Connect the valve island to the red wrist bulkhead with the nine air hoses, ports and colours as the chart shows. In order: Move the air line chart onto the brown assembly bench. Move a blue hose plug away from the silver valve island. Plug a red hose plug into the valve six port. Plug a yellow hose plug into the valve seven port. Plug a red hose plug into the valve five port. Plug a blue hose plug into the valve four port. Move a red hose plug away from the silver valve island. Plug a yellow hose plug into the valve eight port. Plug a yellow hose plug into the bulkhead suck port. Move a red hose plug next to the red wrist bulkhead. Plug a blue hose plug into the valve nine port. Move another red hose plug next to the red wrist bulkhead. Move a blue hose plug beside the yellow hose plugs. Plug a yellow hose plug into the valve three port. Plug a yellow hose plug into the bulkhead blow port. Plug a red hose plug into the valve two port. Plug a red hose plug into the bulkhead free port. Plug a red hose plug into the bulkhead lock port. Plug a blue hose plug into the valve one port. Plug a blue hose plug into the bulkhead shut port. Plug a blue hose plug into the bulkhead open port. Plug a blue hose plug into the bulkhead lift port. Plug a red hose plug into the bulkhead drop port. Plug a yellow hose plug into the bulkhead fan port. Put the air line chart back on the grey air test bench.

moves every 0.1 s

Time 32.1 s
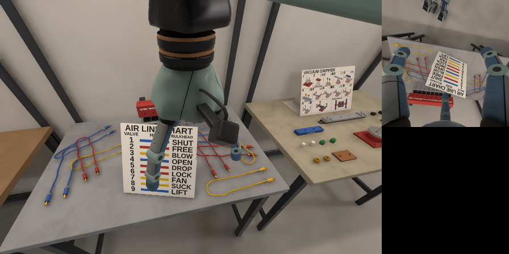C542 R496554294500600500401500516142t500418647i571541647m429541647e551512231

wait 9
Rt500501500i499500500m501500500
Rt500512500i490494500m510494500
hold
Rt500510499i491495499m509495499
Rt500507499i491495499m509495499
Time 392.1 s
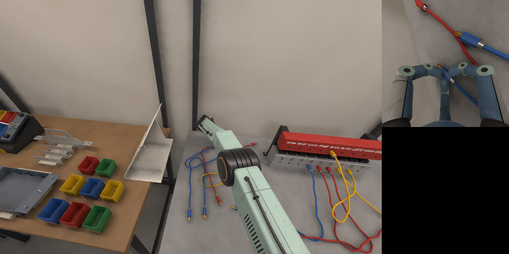C542 R551675412558578524428563470015t500486631i514507631m486507631e531600315

R500486500t500503499i494498497m506498497
R500486500i493498496m507497496
R499491500t500503499i492497496
Ri492497495m508497495
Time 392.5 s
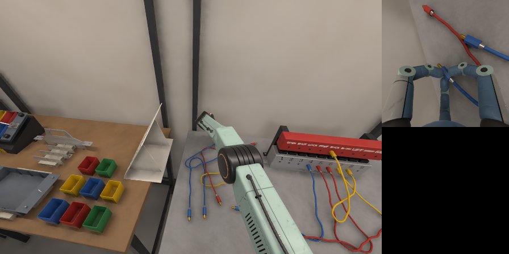C542 R551670412558578524428563470013t500487630i514506632m486507631e531595315

R500500500t500503498i491497494m509496494
Rt500502499i492498495m508497495
Rt500501500i493498496m507498496
Rt500499501i494499497m507499497
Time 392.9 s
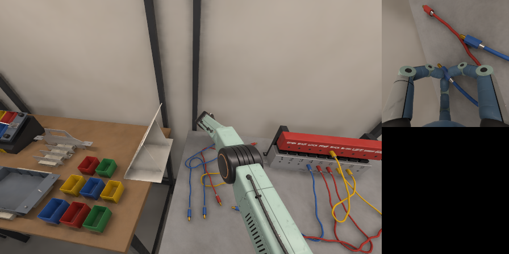C542 R551670412558578524428563470012t500488630i514506632m486506631e531595315

Rm506499497
R499498499500500499500i493499496m507499496
R496489495502500494500t500503499i489497493m511496493
R493478491504500489500t500504498i488496492m512496492
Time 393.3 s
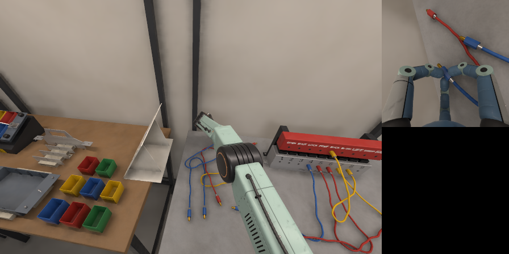C542 R551668411561575525431566471013t500488630i514506632m486506632e529593315

R488465486506499485500i487496491
R484455484508497482500
R483448485509496481500t500502500
R484447486508496483500i488496492
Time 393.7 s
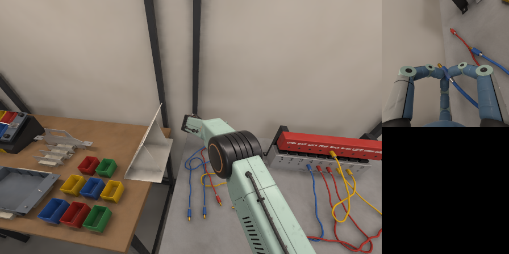C542 R545649405576554536451584477012t500489629i514506632m486506632e522576309

R486449486507497485500
R487448484506497486500t500501500i488497492
R488448483506499487500m512497492
R490448483506500487500
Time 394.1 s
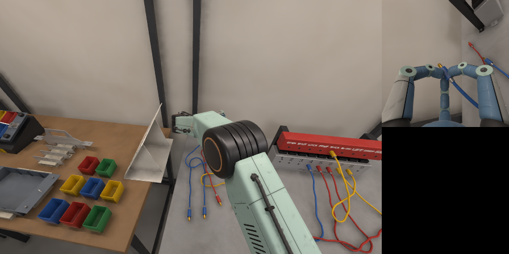C542 R539622398584531544473595485012t500489630i514506632m486507632e518563302

R494448484506500488500t500500501
R498447486506499489500
R505446489506498491500i488498492
R509446491505497492500m512498492
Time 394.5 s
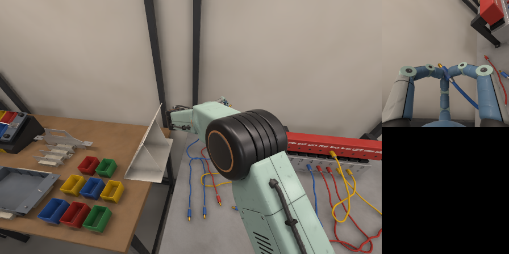C542 R538601393586515548487599492012t500489630i514506632m486506632e518551294

R511445491504497491500
R512446490504497492500
R511446490504498494500t500499501
R510446489504498495500
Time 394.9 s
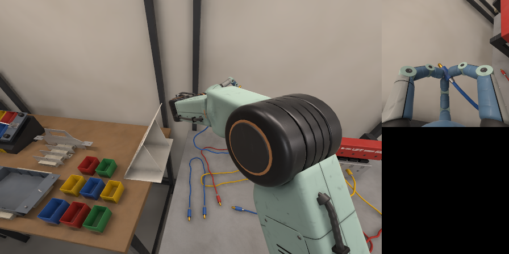C542 R544573388585502553499600499012t500489630i514507632m486507632e524538285

R509445489504498495500
R508446490503497496500m513498492
R507446489501497496500t500500501i487497491m513498491
R508446486501498497500
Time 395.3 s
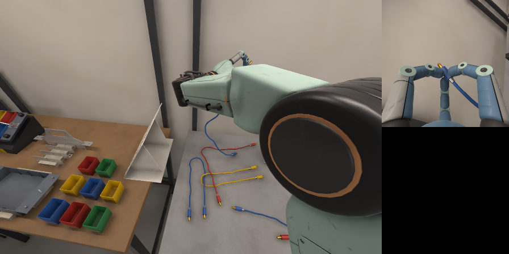C542 R547552383583495556504600502012t500488630i514507632m486507632e530528274

R509450479502498498500m514498491
R508454471503499499500i488498492m513498492
R500465460
R489479452
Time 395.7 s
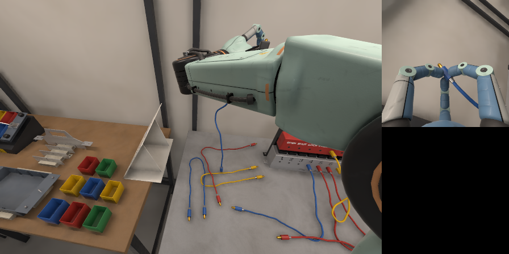C542 R548531368581492558506600505013t500488631i514507632m486507632e536519259

R480492450499500500500
R475500452
R473504457499501500500t500500501
R473505463
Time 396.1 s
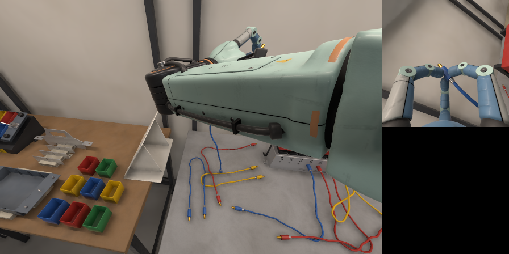C542 R537531348581493558506600504013t500488631i514507632m486507632e539515247

R478505473m512498492
R485504483
R492503492t500500501
Rt500499501m512499492
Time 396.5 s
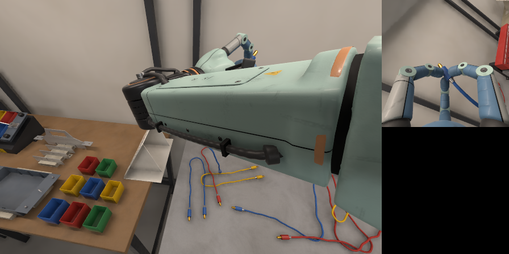C542 R531532341581493558506600504013t500488631i514507632m486507632e538514244

hold
hold
hold
Rt500501500m513498491
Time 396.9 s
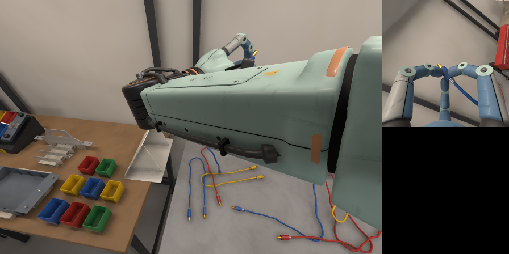C542 R531532341582493557506600504014t500487632i514507632m486507632e538514245

Ri487498491
Ri487498492
Ri488498492m513498492
R500494500
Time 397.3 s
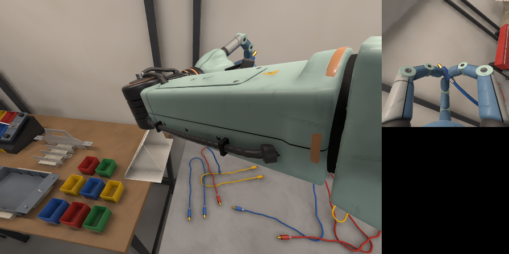C542 R531532341582493557506600503014t500487632i514507632m486507632e538514245

R500484500
R500474500
R500465500
R500464499501500500500
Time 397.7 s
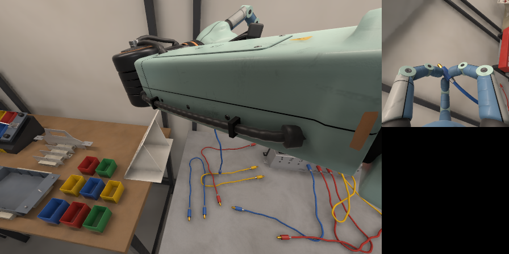C542 R531520341582493557506600503014t500487632i514507632m486507632e539514243

R500469499
R500478500
R500488500
R500494500
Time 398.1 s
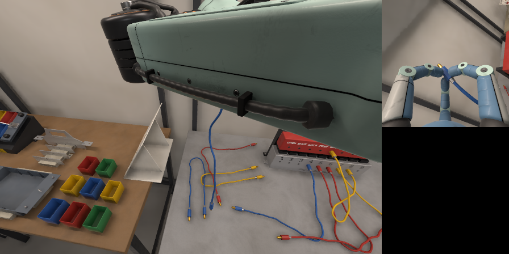C542 R531511341582493557506600504014t500487632i514507632m486507632e540514242

Rm512498492
hold
hold
hold
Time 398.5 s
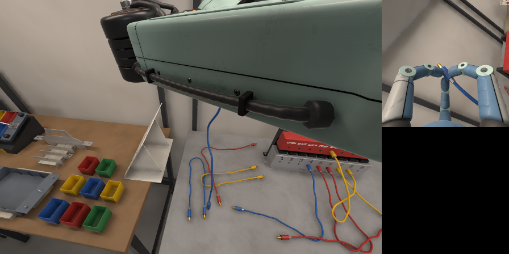C542 R531511341582493557506600504014t500487632i514507632m486507632e540514242

hold
Ri488499492
hold
hold
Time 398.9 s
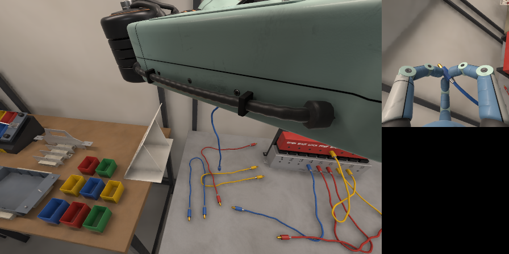C542 R531511341582493557506600504014t500487632i514507632m486507632e540514242

Ri487498492
Rm513498492
hold
Ri488498492
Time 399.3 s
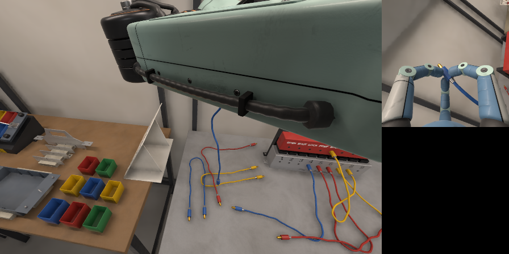C542 R531511341582493557506600504014t500487632i514507632m486508632e540514242

hold
hold
hold
hold
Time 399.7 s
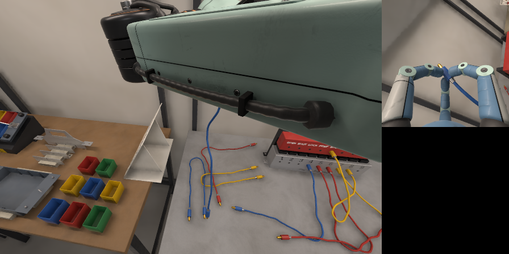C542 R531511341582493557506600504014t500487632i514507632m486508632e540514242

hold
hold
hold
Rt500501499
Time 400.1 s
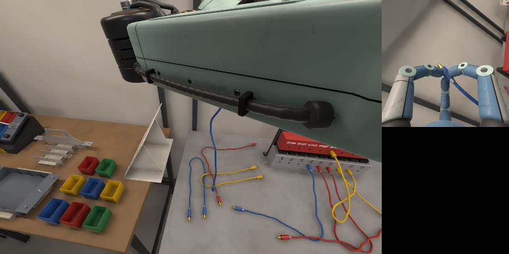C542 R531511341582493557506600504014t500487632i514507632m486508632e540514242

hold
hold
Ri486498492m514497491
Ri486497491m514496490
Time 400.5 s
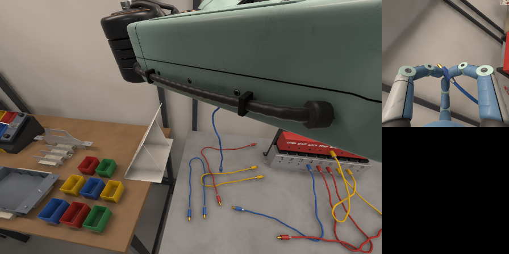C542 R531511341582493557506600504014t500487631i514507632m486508632e540514242

Rt500502499
B498498500
B495494500
B492490500
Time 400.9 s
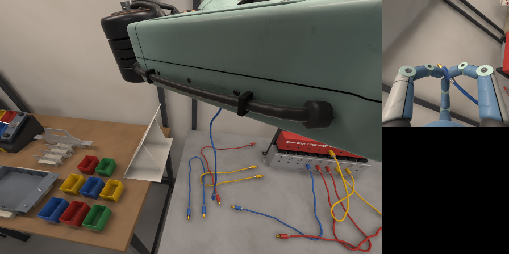C542 R531511341582493557506600504013t500488631i514507632m486508632e540513243

Ri486498491m514497491 B489486500
R502499499t500501500 B486482500
B483479499
B480476499
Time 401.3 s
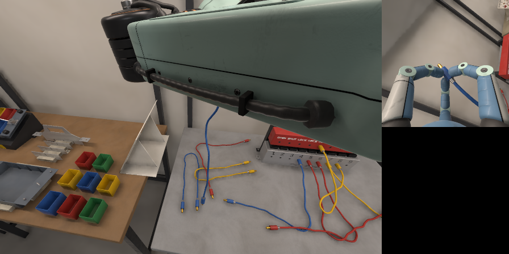C542 R532511341582493557506600504013t500488631i514507632m486508632e539513243

B477472500
B475469500
B474468500
B473466499
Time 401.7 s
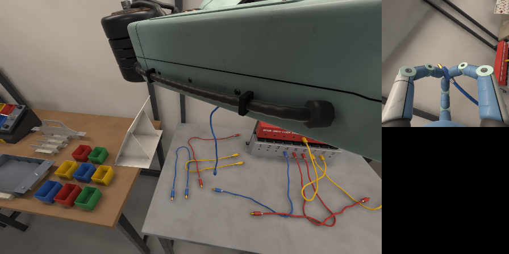C542 R532511341582493557506600504013t500488631i514507632m486508632e538513244

Rt500500501 B471464499
B470463500
B469462500
B470463499
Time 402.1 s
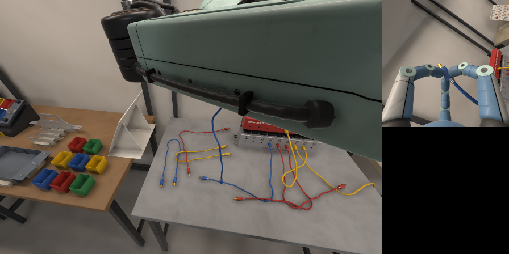C542 R532511341582493557506600504013t500488631i514507632m486508632e538514245

Ri487498492m513498491 B470463499
B470463500
B472465500
B473467499
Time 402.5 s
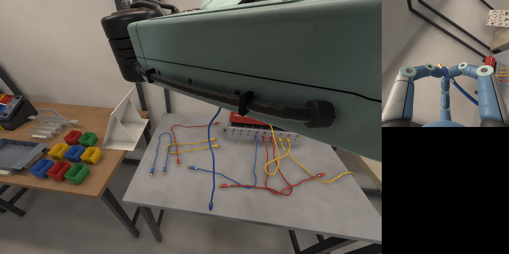C542 R532511341582493557506600504013t500488631i514507632m486508632e538514244

B474469499
B477472500
B479474500
B482477500
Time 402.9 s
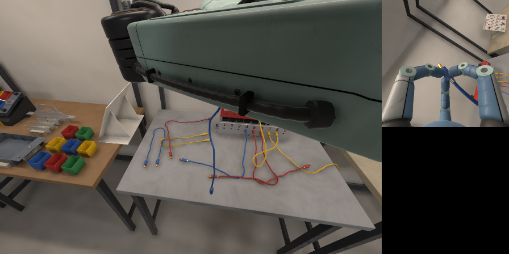C542 R532511341582493557506600504013t500488631i514507632m486508632e539514244

Rt500499501m513498492 B484480500
B487484500
B490488499
B494492500
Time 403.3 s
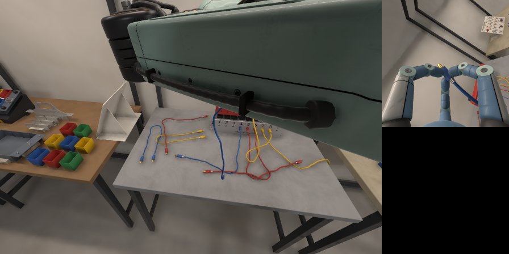C542 R532511341582493557506600504014t500487632i514507632m486508632e539514243

Rt500501500m513497491 B497496500
hold
hold
hold
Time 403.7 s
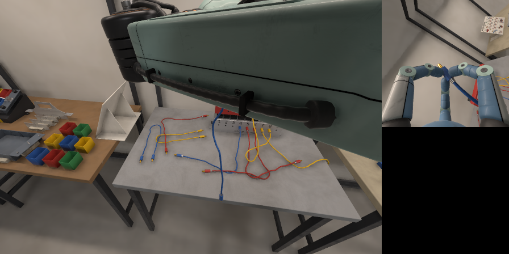C542 R532511341582493557506600504014t500487632i514507632m486508632e540513242

hold
hold
hold
hold
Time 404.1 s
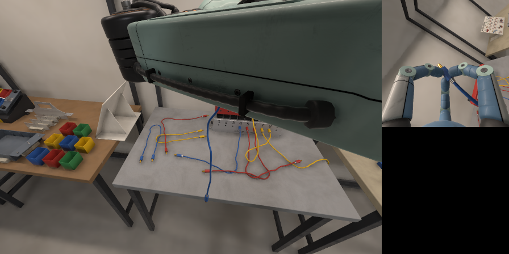C542 R532511341582493557506600504014t500487632i514507632m486508632e540513242

Rm513498492
hold
hold
hold
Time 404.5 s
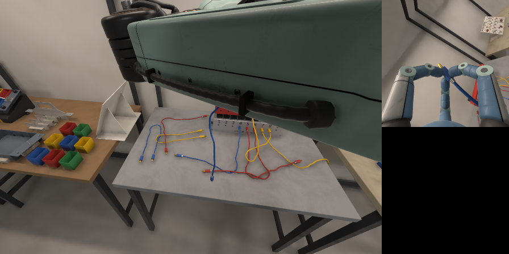C542 R532511341582493557506600504014t500487632i514508632m486508632e540513242

hold
hold
hold
Ri488499493
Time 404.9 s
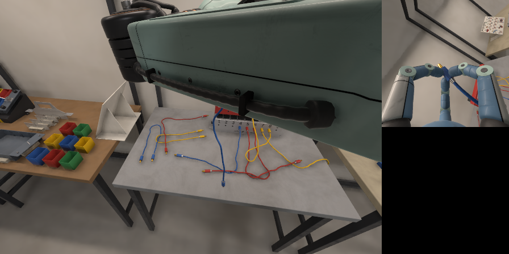C542 R532511341582493557506600504014t500487632i514508632m486508632e540513242

hold
hold
hold
hold
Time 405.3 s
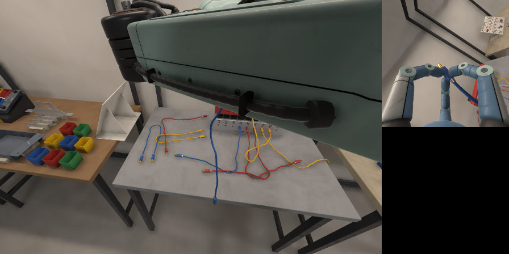C542 R532511341582493557506600504014t500487632i514508632m486508632e540513242

hold
Rm512498492
hold
hold
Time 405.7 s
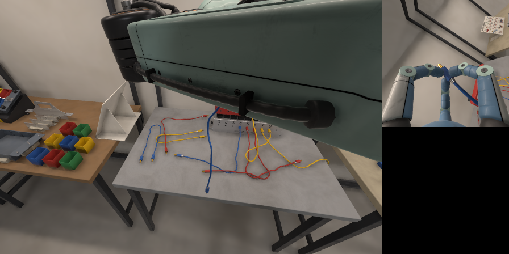C542 R532511341582493557506600504014t500487632i514508632m486508632e540513242

hold
hold
hold
hold
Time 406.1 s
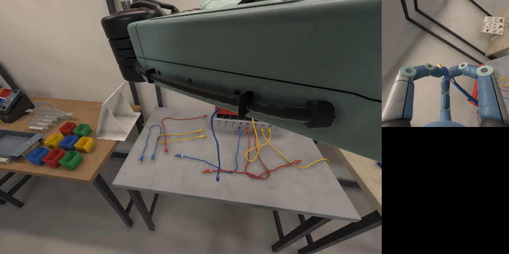C542 R532511341582493557506600504014t500487632i514508632m486508632e540513242

hold
hold
hold
hold
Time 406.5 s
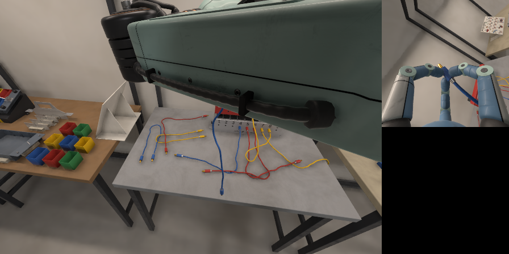C542 R532511341582493557506600504014t500487632i514508632m486508632e540513242

hold
Rt500500499
hold
hold
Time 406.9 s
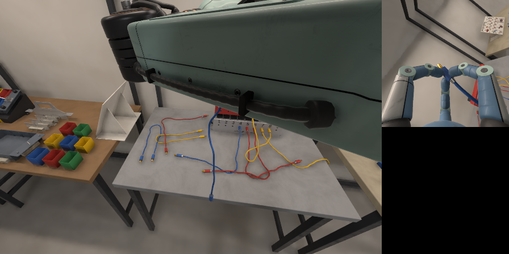C542 R532511341582493557506600504014t500487631i514508632m486508632e540513242

Rt500502499i486497491m514496490
Rt500503499i485496490m516496489
hold
hold
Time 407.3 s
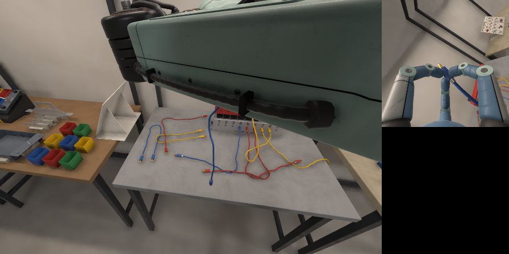C542 R532511341582493557506600504013t500488631i514508632m486508632e540513242

Ri485497490m515496490
Rt500501500i486497491m514497490
hold
hold
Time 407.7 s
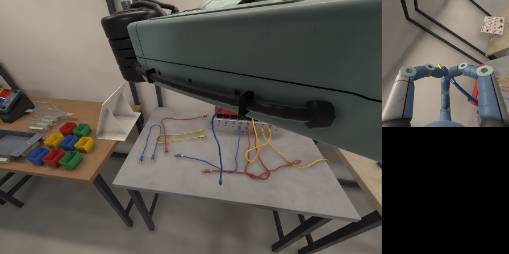C542 R532511341582493557506600504013t500488631i514508632m486508632e540513242

Rt500500501m514497491
hold
hold
hold
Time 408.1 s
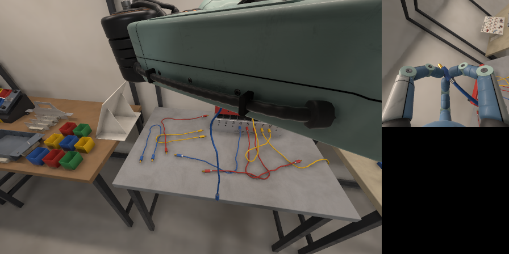C542 R532511341582493557506600504013t500488631i514508632m486508632e540513242

Rt500499501i487498492
hold
Rm513497492
Rm513497491
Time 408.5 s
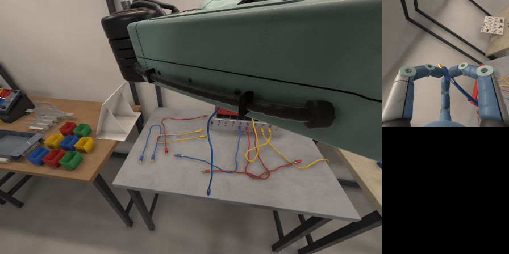C542 R532511341582493557506600504014t500487631i514508632m486508632e540513242

Ri486497491m514497490
Rt500501500
Rm514497491
hold
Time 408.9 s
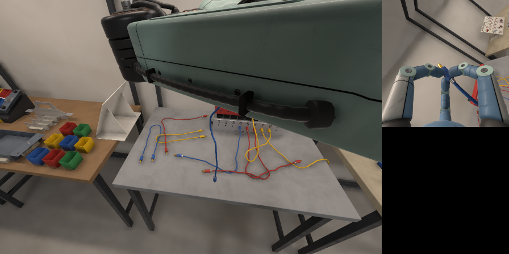C542 R532511341582493557506600504013t500487631i514508632m486508632e540513242

hold
hold
hold
hold
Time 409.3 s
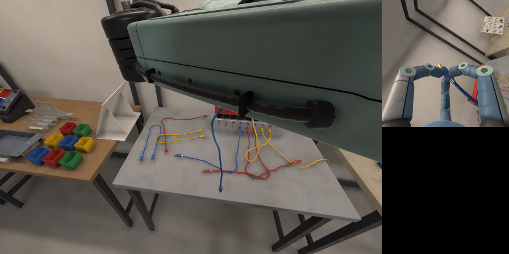C542 R532511341582493557506600504014t500487631i514508632m486508632e540513242

hold
Ri487498491
hold
hold
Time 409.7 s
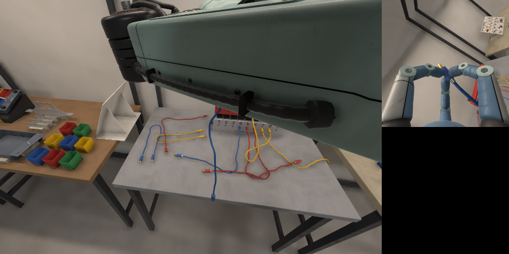C542 R532511341582493557506600504014t500487631i514508632m486508632e540513242

hold
hold
hold
R505507508499502500500
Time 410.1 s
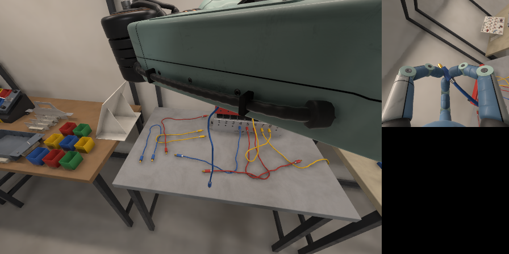C542 R532511341582493557506600504014t500487631i514508632m486508632e540513242

R512516517499504500500
R520527524499507501500
R527535525499509502500
R529540518499509503500
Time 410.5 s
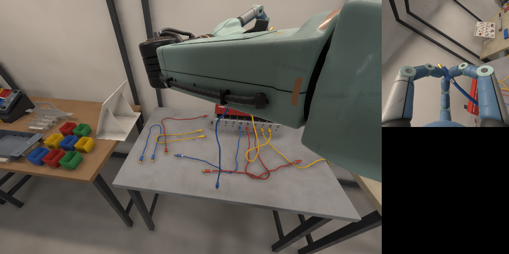C542 R542525351588495547505600502014t500487631i514508632m486508632e537516250

R529545508499508505500
R531544499498508505500
R535541493497509504500
R540538491497507505500i487497491
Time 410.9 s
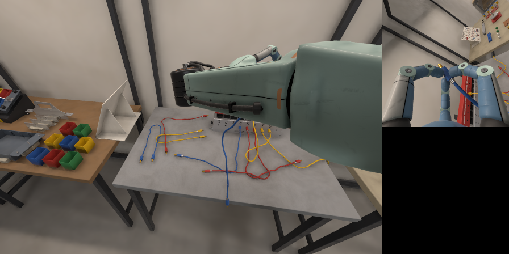C542 R557544350593501536499600499014t500487631i514508632m486508632e537517254

R543534491498505507500
R544531491498504509500
R544531491497502509500
R544532492496500508500
